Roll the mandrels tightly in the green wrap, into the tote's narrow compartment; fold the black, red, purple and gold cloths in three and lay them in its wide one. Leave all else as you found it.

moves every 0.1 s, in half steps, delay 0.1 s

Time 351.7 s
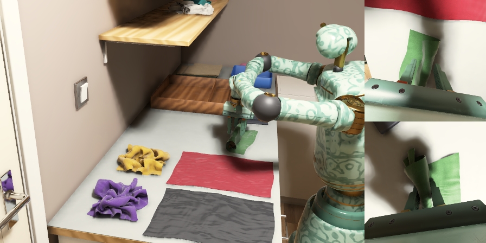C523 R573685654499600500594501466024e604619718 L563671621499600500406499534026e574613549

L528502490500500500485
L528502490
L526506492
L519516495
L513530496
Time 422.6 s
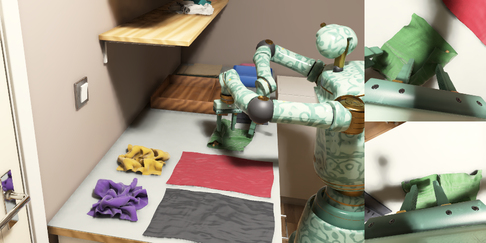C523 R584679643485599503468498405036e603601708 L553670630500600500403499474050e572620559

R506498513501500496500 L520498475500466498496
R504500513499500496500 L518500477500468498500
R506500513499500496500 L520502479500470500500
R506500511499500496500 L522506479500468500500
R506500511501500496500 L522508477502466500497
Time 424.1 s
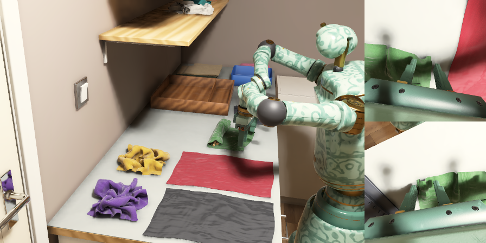C523 R587679652496600501468499405039e607603718 L569677613496600501459499409040e576614540

R502498502500500498500
R502498500 L502500498500498500500
hold
hold
hold
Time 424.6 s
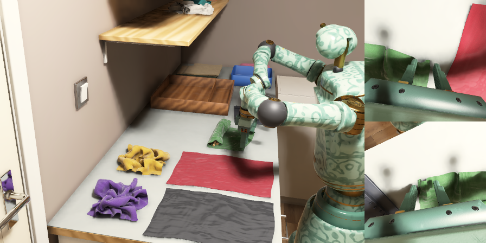C523 R587679652497600501468500405039e607604718 L570678612496600500464499407037e576614539

hold
R502504500500502498497 L502502500500500498500
R504510501498502498496 L502508500499502496497
R504514501499504496500 L502514502499502494500
R504514501499504494500 L503516505499502494500
R504516501499504494500 L503514505499502494500
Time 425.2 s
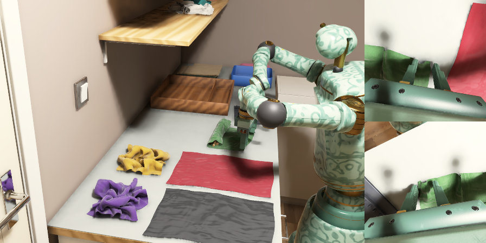C523 R588681652499600500467500406035e607605718 L570680612499600500463500407034e576616540

R504516501499502494497 L504514503499502494500
R504512501499502494500 L502512502499502494500
R502508498499502496500 L502510502499502496500
R502504500 L502504502500502498497
hold
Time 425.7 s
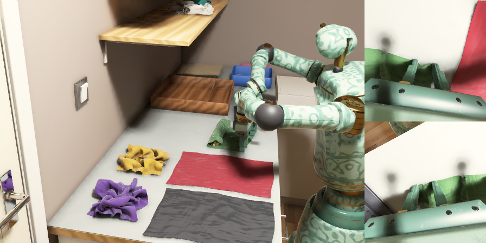C523 R588685652505600499464501407032e606608718 L570684613505600499461501408034e575618542

hold
hold
hold
hold
R502500498 L500500498
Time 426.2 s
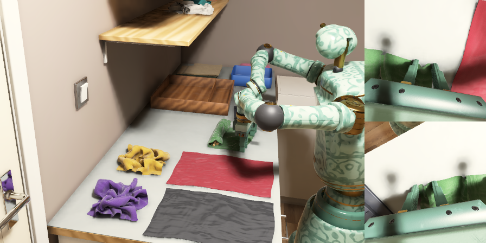C523 R588685652505600499464501407032e606608718 L570684613505600499461501408031e575619542

R502502498 L500502498
R502506500 L502504500
R500506500 L502506500
hold
hold
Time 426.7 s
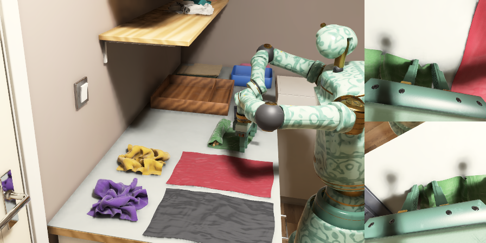C523 R588686652504600499464500407032e606609718 L570684613505600499461501408031e575619542

hold
hold
R500506500500500498495 L502506500500500498496
hold
R500504500
L502504500
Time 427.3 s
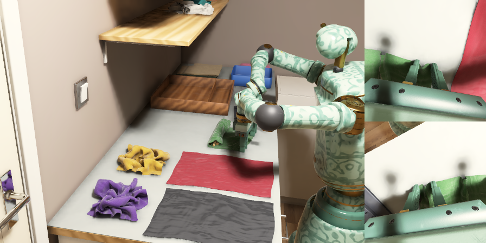C523 R588686652505600499464500407027e606609718 L570684613505600499461501408028e575619542

R500504500500500500496 L502504502500500498495
hold
R502504500
L504506503500500500500
R500504498502500500495 L504504503500500500494
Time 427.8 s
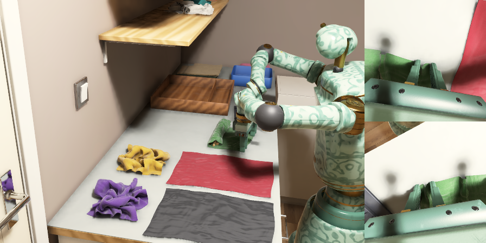C523 R588686652505600498464500407023e606609718 L570684613505600499461501408023e575619542

hold
L502504502
R502506500
R500506500498500498495 L502506502500500498496
hold
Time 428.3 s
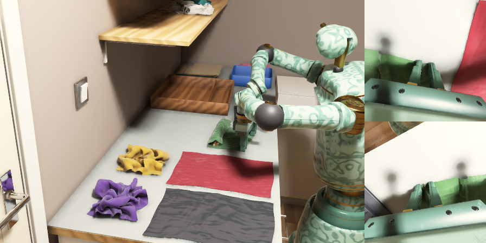C523 R588686652504600499464501407013e605608718 L570684613505600499461501408014e575618542

R500504500 L502504502
hold
R500506500502500500496 L502506502500500500496
R500506498
R500504498500500500500 L502504502500500500497
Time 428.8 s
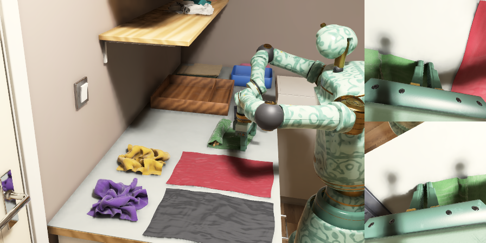C523 R588686651504600499464501407009e605608718 L570684614505600499461500408010e575618543

hold
R500504498500500500497 L502506502500500498497
hold
R500506498500500498505 L502506502500500500505
L502504502
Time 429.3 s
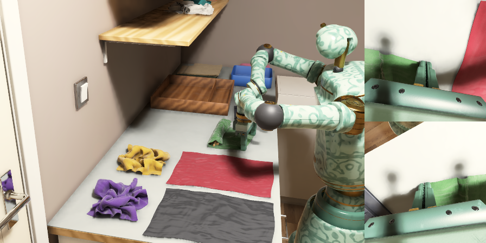C523 R588686651504600499464501407002e605608717 L571684614505600499461501408002e575618543

R500506498498500500497 L502504502500500498497
R500504498 L502506502
hold
R500506498
hold
